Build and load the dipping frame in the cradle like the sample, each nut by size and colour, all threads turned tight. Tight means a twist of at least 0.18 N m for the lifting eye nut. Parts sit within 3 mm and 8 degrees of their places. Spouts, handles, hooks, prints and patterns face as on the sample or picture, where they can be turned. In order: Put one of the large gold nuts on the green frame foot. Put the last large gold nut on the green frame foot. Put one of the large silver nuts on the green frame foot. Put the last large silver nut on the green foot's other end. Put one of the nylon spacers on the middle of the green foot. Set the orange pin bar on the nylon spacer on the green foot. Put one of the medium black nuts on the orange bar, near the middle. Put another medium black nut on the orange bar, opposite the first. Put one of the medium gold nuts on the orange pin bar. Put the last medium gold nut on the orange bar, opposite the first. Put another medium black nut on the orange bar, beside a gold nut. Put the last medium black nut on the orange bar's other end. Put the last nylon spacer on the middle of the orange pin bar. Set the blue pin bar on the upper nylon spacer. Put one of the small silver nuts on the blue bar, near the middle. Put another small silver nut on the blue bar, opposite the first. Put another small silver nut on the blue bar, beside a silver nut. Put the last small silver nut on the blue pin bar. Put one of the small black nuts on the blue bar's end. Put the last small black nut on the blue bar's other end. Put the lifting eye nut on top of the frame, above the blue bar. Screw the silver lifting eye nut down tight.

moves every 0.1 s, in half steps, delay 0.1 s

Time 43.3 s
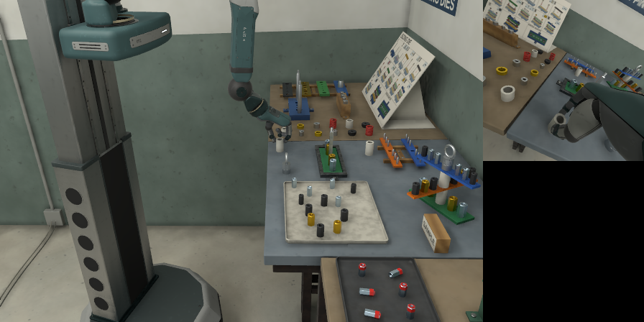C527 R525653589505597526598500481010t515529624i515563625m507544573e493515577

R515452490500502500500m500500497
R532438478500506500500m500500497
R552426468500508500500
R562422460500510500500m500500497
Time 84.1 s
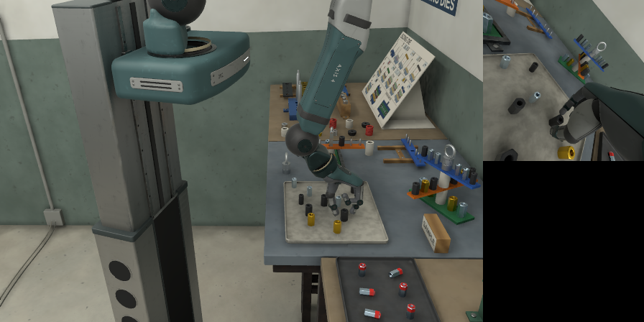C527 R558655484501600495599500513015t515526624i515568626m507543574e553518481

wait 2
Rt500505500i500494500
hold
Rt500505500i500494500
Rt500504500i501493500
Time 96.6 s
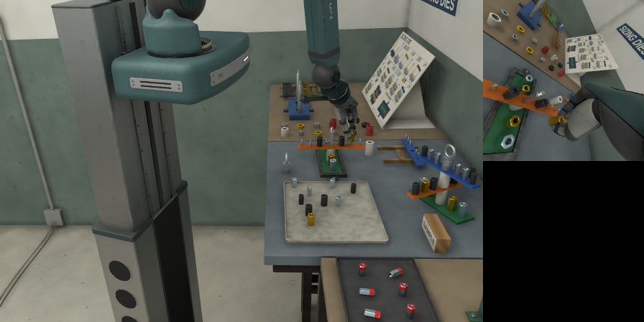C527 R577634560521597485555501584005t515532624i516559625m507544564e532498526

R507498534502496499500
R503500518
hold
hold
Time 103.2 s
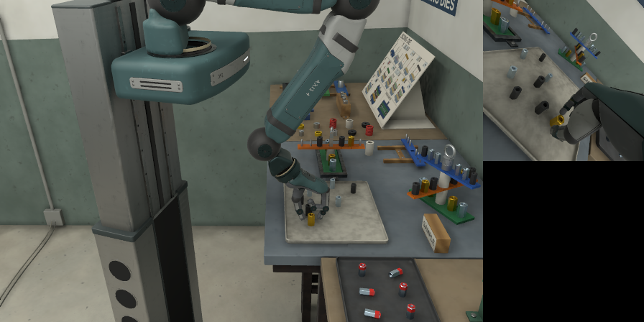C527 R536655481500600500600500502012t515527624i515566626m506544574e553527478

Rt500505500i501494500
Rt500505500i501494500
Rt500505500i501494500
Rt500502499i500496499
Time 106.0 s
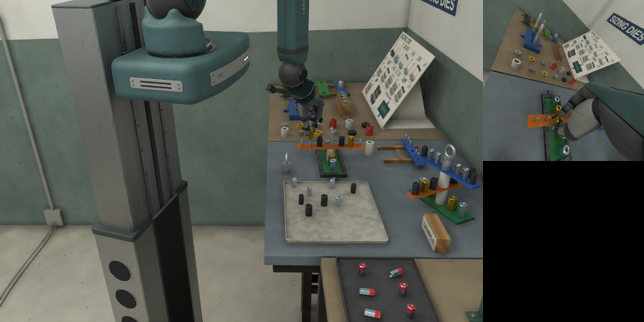C527 R547634565500600500569500573005t515532624i516559626m506544563e523494534

hold
hold
hold
hold
hold
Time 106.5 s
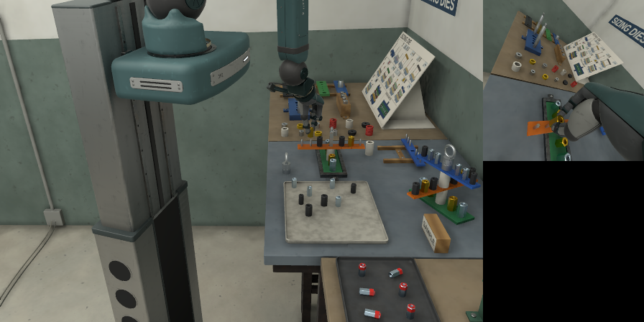C527 R547634567500600500568500573005t515532624i516559626m506544563e522494535

R501506502
R503512503
R501514502
R500516500
R500522500
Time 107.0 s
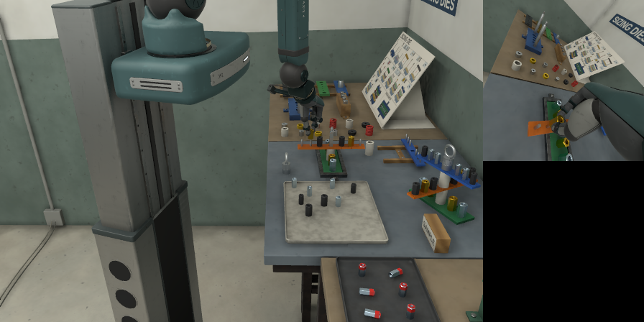C527 R547636567500600500568500573005t515532624i516559626m506544563e523497535

R499526498
R499524498
R499518498
Rt503511497m500501500
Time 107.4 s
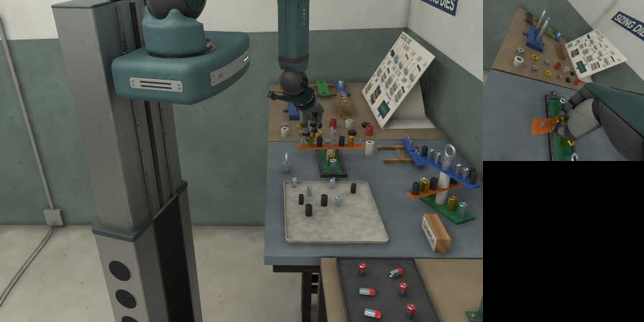C527 R548641567500600500568500573005t515532624i516559626m506544563e524501536

hold
R498500501
hold
hold
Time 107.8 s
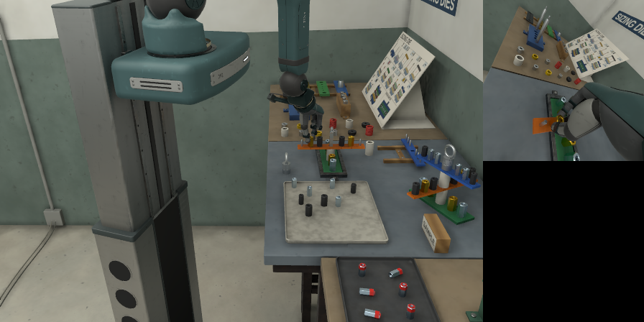C527 R548642567500600500568500573005t516532624i516559626m506545563e524502536

hold
Rt500505499i500495498
Rt500499500i500499500
Rt500498500i500502500
R500498500t500496500i500504500
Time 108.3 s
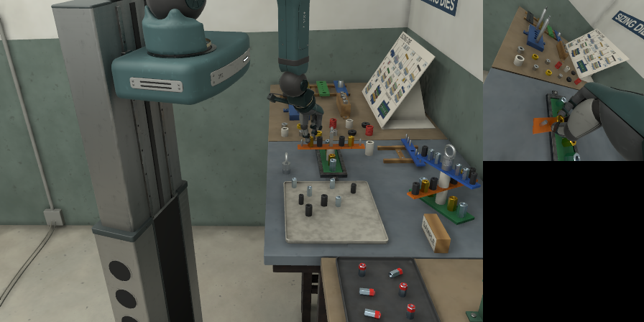C527 R547642567500600500568500573007t516531624i516560626m506545563e524502536

Rt500494500i500509500m500500502
Rm500501504
Rt499498500i499504500m500499505
Rm500498508
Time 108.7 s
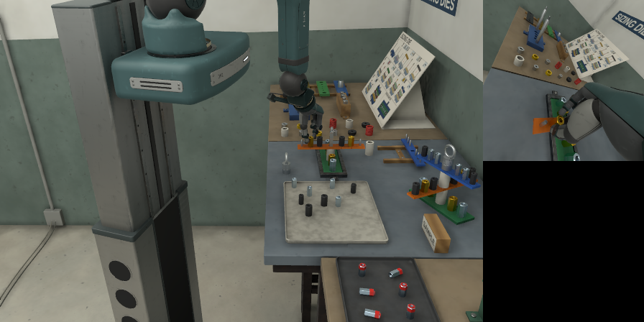C527 R547642567500600500568500573017t516525624i516568626m506545565e524501536

R499490496m500497505
R500474494m500499504
R500462472499498496500m500500502
R500460440496498491500m500500502
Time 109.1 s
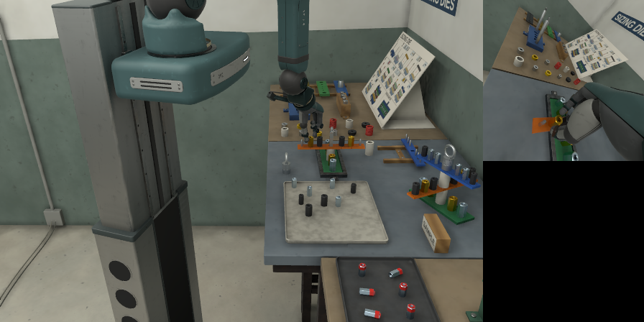C527 R547638566500600500568500573015t515526624i515568626m506543572e524497535

R498470408493496488500m500501502
R497490391490496487500
R500510386489496483500
R500526388487496484500
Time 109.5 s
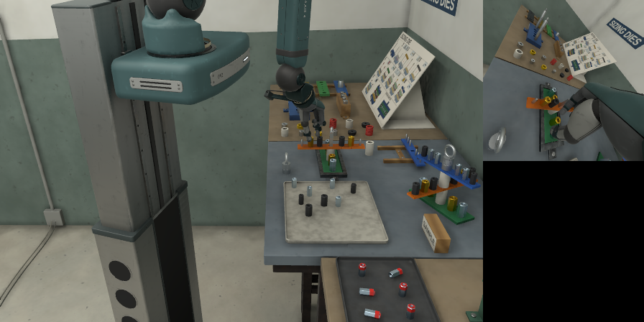C527 R547634548509599495566498575015t515526624i515568626m507543574e530495527

R498536389485498484500
R498540389485498484500
R499542390484500483500
R499544390483502483500
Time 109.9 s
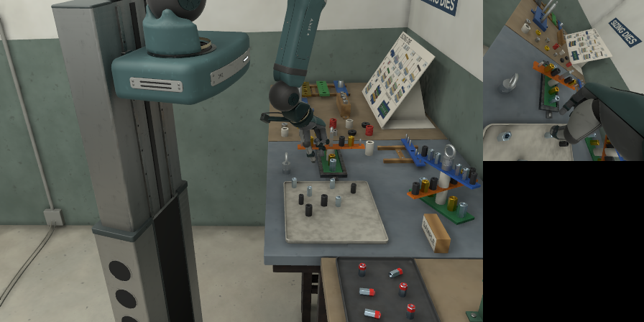C527 R547641525521597485564498576015t515526624i515568626m507544574e540506518

R501540400484502487500
R501532418487504488500
R500522442490504491500
R498514464494502496500
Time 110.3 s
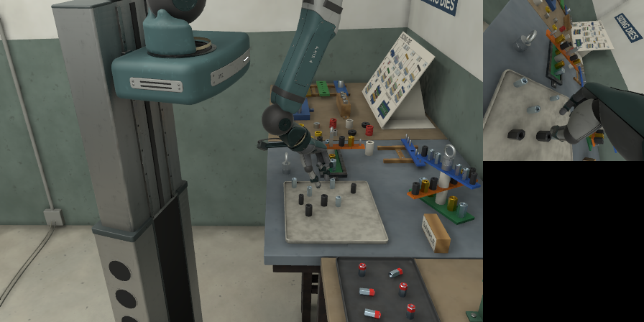C527 R547648506529592476566499575015t515526624i515568626m507544574e547517507

R501506480
R501502491497500499500
hold
hold
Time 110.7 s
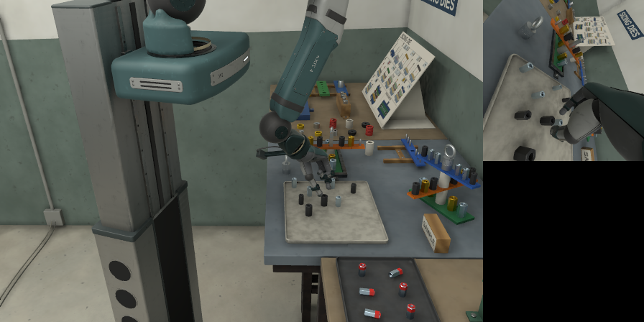C527 R547650503531591473566500575015t515526624i515568626m507544574e548519505

hold
hold
R500514500
R500528500
R500530500
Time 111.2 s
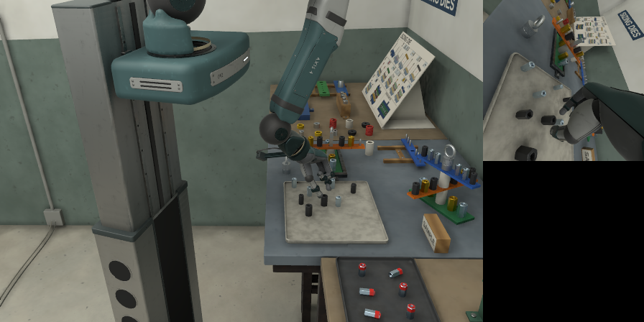C527 R547652503531591473566500575015t515526624i515568626m507544574e548522505

R501522502
R500512500
R500504500
hold
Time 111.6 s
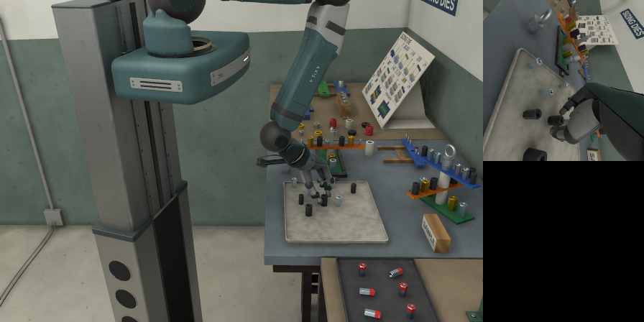C527 R547655503531591473566500575015t515526624i515568626m507544574e548525505

hold
Rt500505500i500493500
hold
Ri500493499
Rt500504500i501493499
Ri501494500
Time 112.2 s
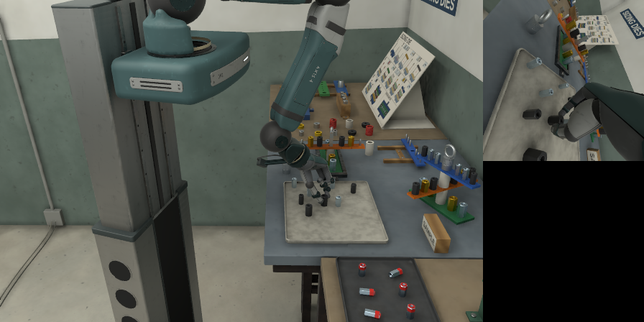C527 R547655503531591473566500575007t515530624i515561626m507544574e548525505

Rt500500499i500499500
Rt501504498i501496498m500500499
Rt501509498i501493497m500500497
R500498500t501510498i501491497
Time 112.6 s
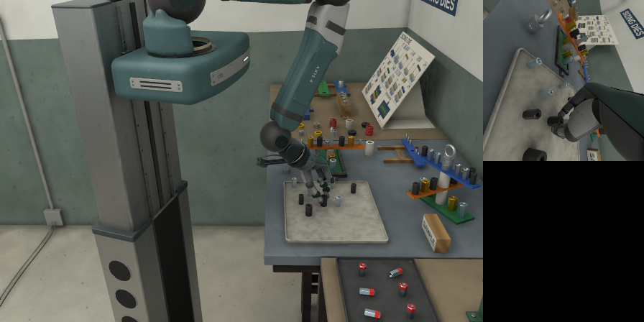C527 R547655503531591473566500575006t515530624i516559625m507544573e548525505

R501482504m500500497
R506466510500498500500t501510497i502490497m500500497
R519458531500492500500m500500497
R532458554500488500500m500500497
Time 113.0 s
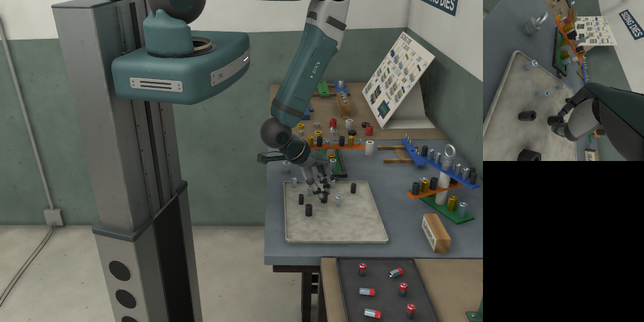C527 R548651504531591474565500576005t516532624i516559625m507544570e547518507

R544460571500486500500
R550462581500484500500m500500497
R553462589500484500500
R552462591500484500500
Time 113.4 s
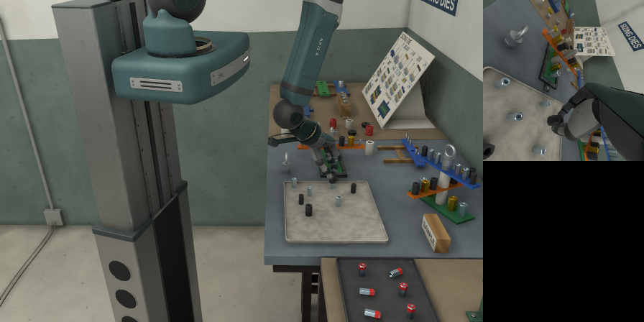C527 R556644517533591476558500582004t516532624i516559625m507544567e543508513

R552462593500486500500m500500497
R552462593500488500500
R554466592500488500500
R555472594500490500500
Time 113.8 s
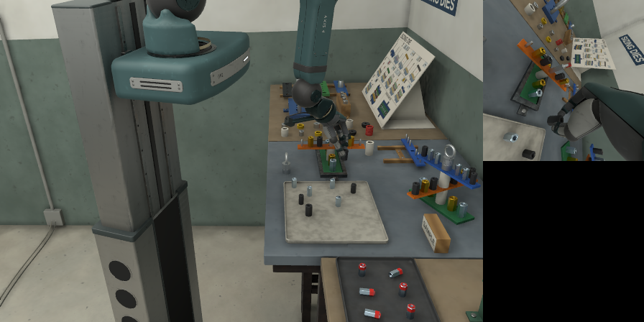C527 R569635538535591480548500588005t516532624i516559625m507544563e536497520

R556482596502490499500
R553494595502492499500
R543504580500492500500
R533508562500494500500
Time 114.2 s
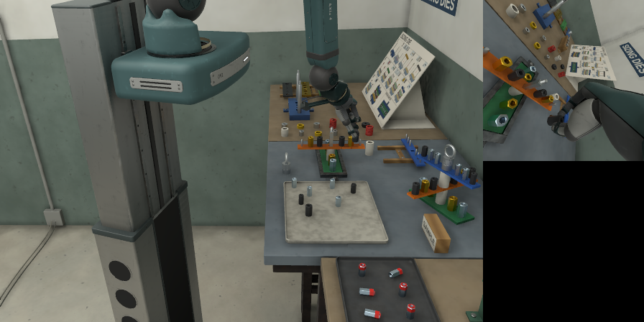C527 R581633557537591483542500591005t516532624i516559625m507544563e533499525

R520508539
R511504522
R504502509
hold
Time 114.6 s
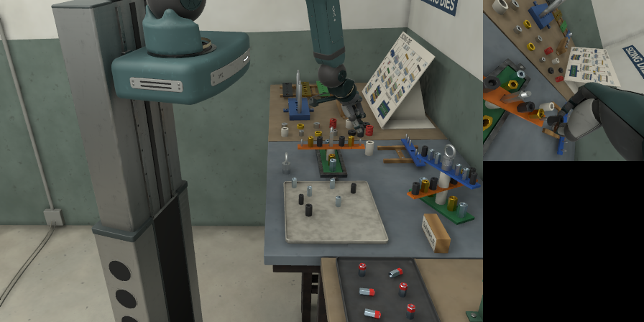C527 R585634564537591483540500591005t516532624i516559625m507544563e533502527

R498500501
hold
hold
hold
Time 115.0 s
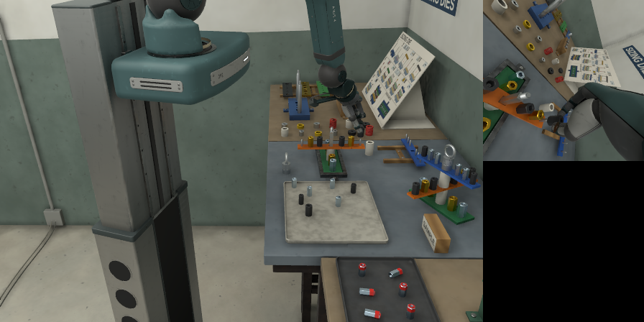C527 R585634565537591484540500592005t516532624i516559625m507544563e533502527

R501504502500500500500
R503510503
R501516502
R500516500
R500520500
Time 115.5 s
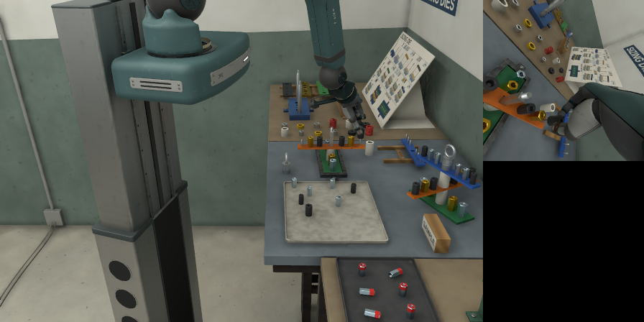C527 R585637565537592484540500592005t516532624i516559625m507544563e533505527

R500522500
R498518501
R499514503
R499510503
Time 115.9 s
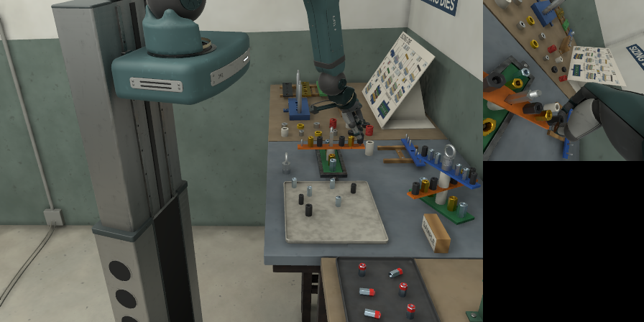C527 R585641565537592484540500592005t516532624i516559625m507544563e534508528

R499508503
hold
R500502500
hold
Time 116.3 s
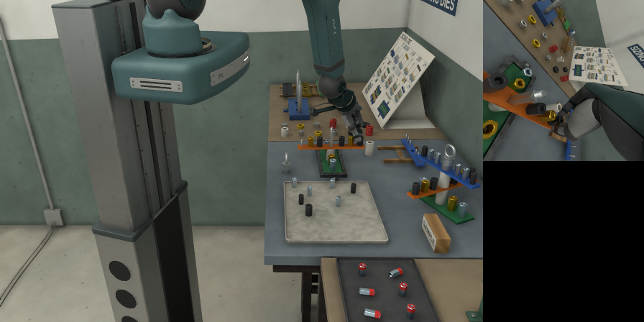C527 R585642566537592484540500592005t516532624i516559625m507544563e534509528

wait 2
Rt501505499i501495498
Rt499500500i500499500
Rt500498500i500502500
Rt500496500i500504500
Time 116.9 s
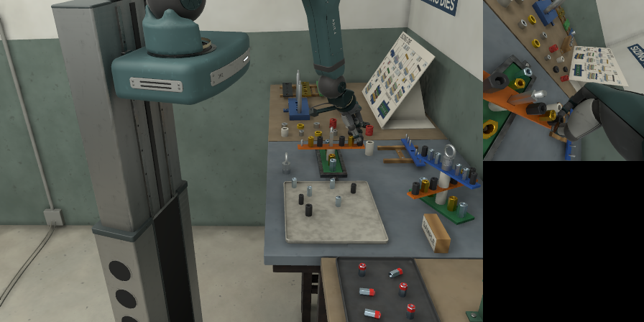C527 R585642566537592484540500592006t515531624i516560626m507544563e534509528

Rt500494500i499508500m500500502
R500498500t500494500i499507500m500497504
Rt500498500m500499508
Rm499500508
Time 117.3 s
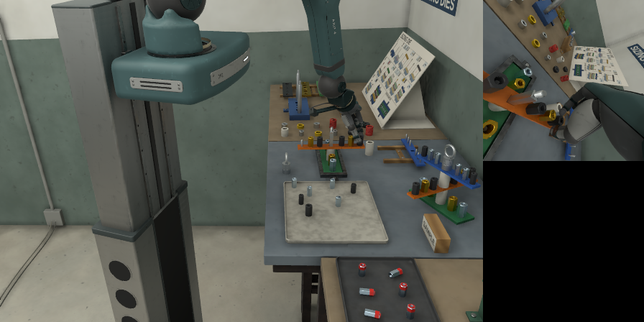C527 R585642566537592484540500592015t515525624i515568626m507542567e534509528

R497490499
R496474495m500500502
R487462477501504502500i500499500m500501502
R468458448504512505500
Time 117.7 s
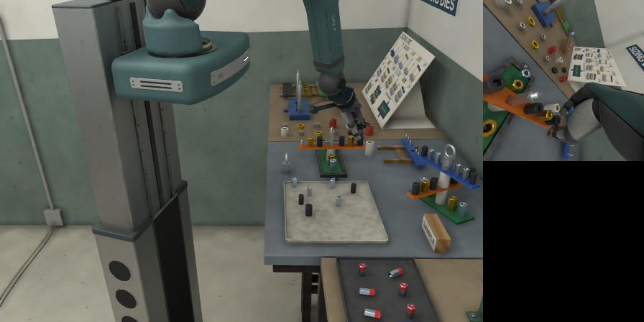C527 R584638564536592484541500591015t515526624i515568626m506543572e533504527

R453468422507518508500
R446484408508522510500m500500501
R442500403509526512500
R441512401510530513500
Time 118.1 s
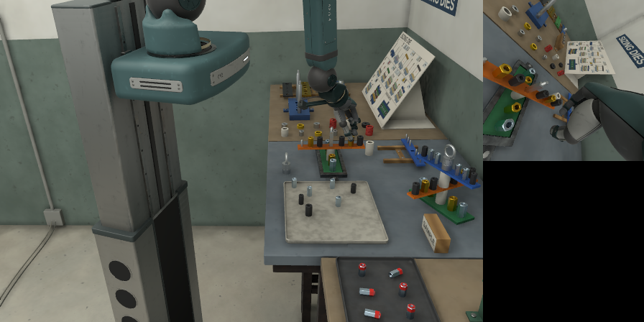C527 R573634547528595484554498584015t515526624i516568626m506543574e535496522

R443520400512532513500
R443526400511532511500
R444528404511534511500
R447526405511534511500
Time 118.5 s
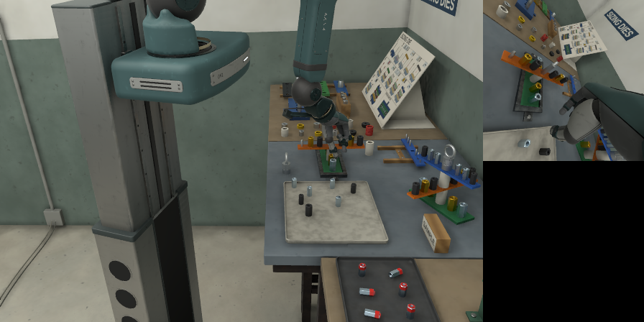C527 R560638527517598487572497569015t515526624i516568626m506543574e540499515

R448526407511536511500
R449526411510536509500
R451524414510536509500
R451524416510536509500
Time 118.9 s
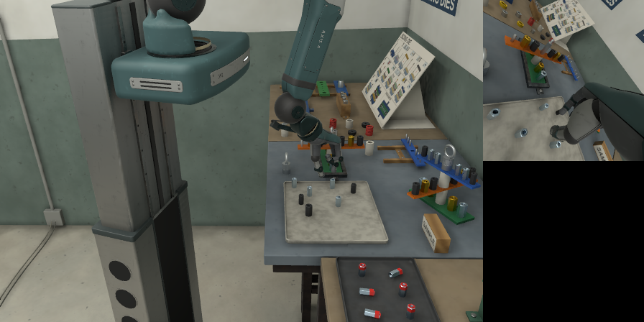C527 R550643512508599491586497551015t515526624i516568626m506543574e545505509

R455522419509536507500
R456522423509536507500
R462518433509532505500
R470514447506526504500
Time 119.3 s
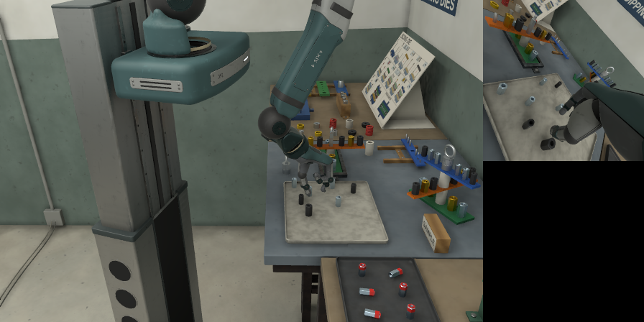C527 R540648496502600497596499527015t515526624i516568626m506543574e550514497

R480510465503518503500
R487506477503512501500
R495502487
R498500494500502500500
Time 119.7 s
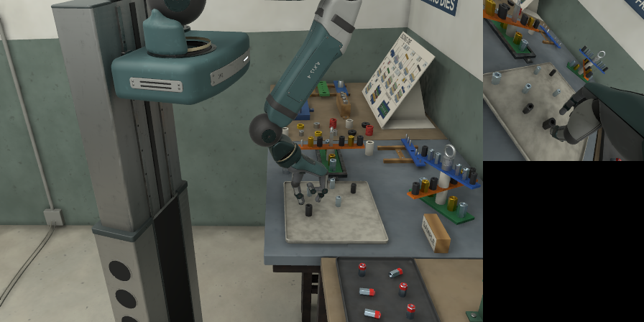C527 R537649490500600500599500515015t515526624i516568626m506543574e552520489

hold
hold
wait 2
R500516504500498500500
R499530507
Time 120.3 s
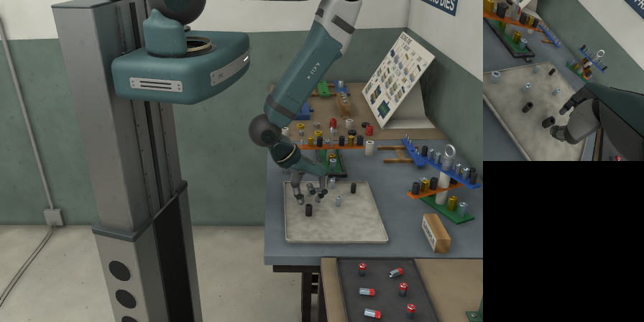C527 R536650490500600500599500515015t515526624i516568626m506543574e552521489

R499532509500496500500
R499522507
R500512504
hold
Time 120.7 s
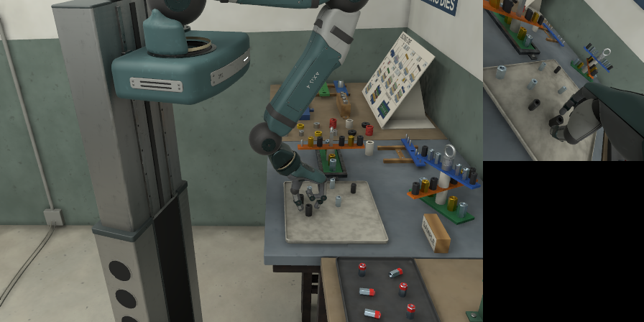C527 R536655491500600500599500517015t515526624i516568626m506543574e552526490

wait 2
Rt500504500i500495500
hold
Ri500494500
Rt500503500i500494500
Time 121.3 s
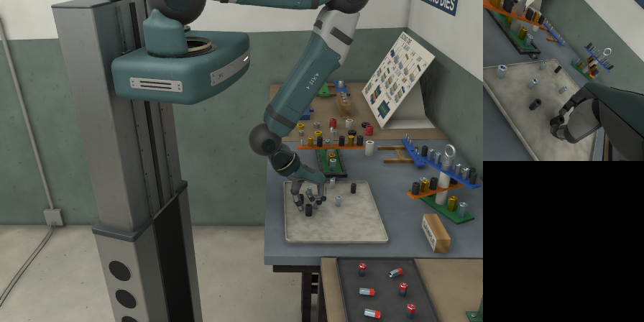C527 R536655491500600500599500517010t515529624i516564626m506543574e552526490

Rt499503500i500494500
Ri501494500
Rt500501500i500497499
Rt501505499i501494498m500500499
